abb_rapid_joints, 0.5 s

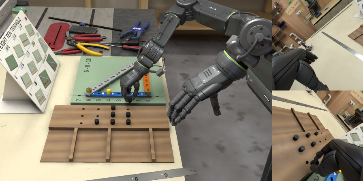R joints 98 63 -117 116 53 -44 54, 513 -231 63, 0 0 -100, 96 28 0, 5, tips 13 26 104, 13 50 106, 5 37 59, -8 34 52, -17 33 48. L joints 162 64 -132 107 102 -76 36, 471 319 393, 0 0 -100, -100 0 0, 81, tips 13 10 103, 18 -89 104, 3 -90 105, -11 -90 102, -24 -88 86. Torso joints 771. Base. Camera 710 879 829, -16 -82 -54, -98 17 3
T_ROB_R: MoveAbsJ [98.0,63.1,-117.1,115.9,53.0,-43.5,54.4], vmax, fine, tool0;
T_ROB_R: g_MoveTo 5.0;
T_ROB_R: Set_thumb [12.9,25.7,104.3];
T_ROB_R: Set_index [13.2,50.1,105.5];
T_ROB_R: Set_middle [5.1,36.6,58.8];
T_ROB_R: Set_ring [-8.0,34.0,52.3];
T_ROB_R: Set_little [-17.3,33.0,47.6];
T_ROB_L: MoveAbsJ [162.2,63.8,-132.4,106.8,101.6,-76.3,36.1], vmax, fine, tool0;
T_ROB_L: g_MoveTo 80.6;
T_ROB_L: Set_thumb [12.6,10.4,103.3];
T_ROB_L: Set_index [17.7,-89.1,104.2];
T_ROB_L: Set_middle [3.4,-89.6,105.2];
T_ROB_L: Set_ring [-10.5,-90.1,102.1];
T_ROB_L: Set_little [-23.7,-87.9,85.7];
Set_torso [771.3];
Set_base [0.0,0.0,0.0];

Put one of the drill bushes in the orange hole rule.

T_ROB_R: MoveAbsJ [104.5,87.7,-119.5,126.8,61.6,-44.6,33.4], vmax, fine, tool0;
T_ROB_R: g_MoveTo 0.0;
T_ROB_R: Set_thumb [13.9,38.6,100.5];
T_ROB_R: Set_index [15.3,37.5,101.0];
T_ROB_R: Set_middle [5.1,36.7,54.3];
T_ROB_R: Set_ring [-7.9,33.9,49.0];
T_ROB_R: Set_little [-17.6,33.0,44.4];
T_ROB_L: MoveAbsJ [162.1,63.9,-132.5,107.0,101.4,-76.1,36.2], vmax, fine, tool0;
Set_torso [772.9];
Set_base [0.2,-0.1,0.0];
